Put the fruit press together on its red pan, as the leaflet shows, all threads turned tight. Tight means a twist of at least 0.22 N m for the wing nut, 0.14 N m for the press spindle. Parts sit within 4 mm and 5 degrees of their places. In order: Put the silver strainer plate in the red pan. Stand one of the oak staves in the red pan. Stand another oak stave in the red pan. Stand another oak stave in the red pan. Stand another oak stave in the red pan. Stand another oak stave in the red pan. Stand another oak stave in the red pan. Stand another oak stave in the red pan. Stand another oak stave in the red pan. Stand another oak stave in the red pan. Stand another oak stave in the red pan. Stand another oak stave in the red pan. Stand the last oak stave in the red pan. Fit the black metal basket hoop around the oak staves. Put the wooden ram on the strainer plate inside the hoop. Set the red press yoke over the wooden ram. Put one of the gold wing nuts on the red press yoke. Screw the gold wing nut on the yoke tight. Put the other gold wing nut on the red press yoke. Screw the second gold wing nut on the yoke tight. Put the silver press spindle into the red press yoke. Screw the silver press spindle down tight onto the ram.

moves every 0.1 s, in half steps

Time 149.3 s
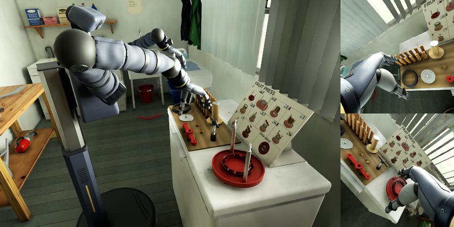C527 R518592441500600500586500551096t515488623i521606624m504606625r487607622l472604602e445518373 L505580553500600500414500449096t515512623i521394624m504394625r487393622l472396602e433558599

hold
R500494500 L500494500
R500482500e500484500 L500482500e500484500
R500468500e500464500 L500468500e500468500
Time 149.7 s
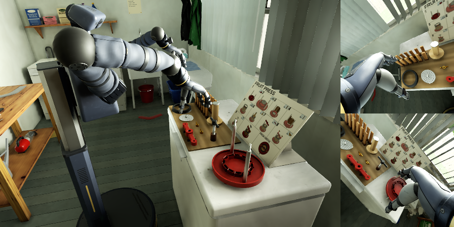C527 R518589441500600500586500551096t515488623i521606624m504606625r487607622l472604602e445517373 L505577553500600500414500449096t515512623i521394624m504394625r487393622l472396602e433556599

R500456500e500458500 L498456501e500456500
R498450501e497462499 L498450501e500454500
R498452501e496462499 L500452500e501456497
R499462498e500462500 L499462498e500462500
